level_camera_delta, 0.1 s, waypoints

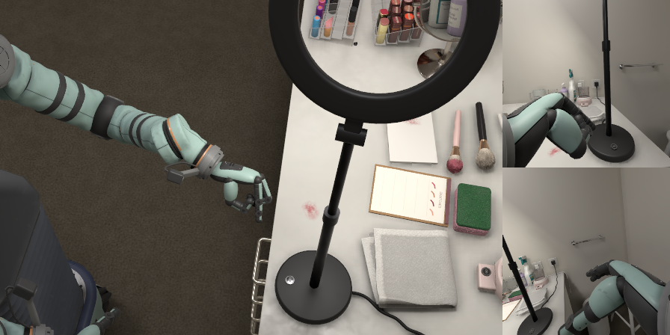R -147 928 296, 67 51 54, 68 -13 -72, 81, tips 13 -10 103, 18 89 104, 3 90 105. L 28 1066 557, 34 62 -70, -93 34 -15, 0, tips 18 -37 68, 14 -40 105, 5 -37 62. Camera 1190, 1 85 53, 100 -2 0

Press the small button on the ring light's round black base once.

R500500500500500500500 L533543452518495495500t500500500i500500500m500500500
